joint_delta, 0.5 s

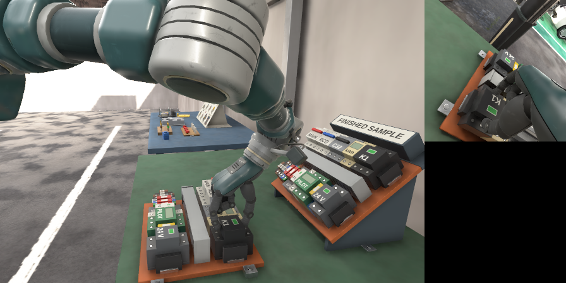R joints 56 84 -81 92 113 -90 -135, 313 -418 83, 1 1 -100, -75 67 0, 29, tips 14 16 124, 14 75 125, 6 45 63, -10 43 56, -22 42 51. Torso joints 804. Base. Camera -104 -658 390, 79 55 -27, 57 -82 0

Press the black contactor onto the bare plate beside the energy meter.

R570412563418496382557511t500493500i500509500m500499509r500497506l501498506 B500500500
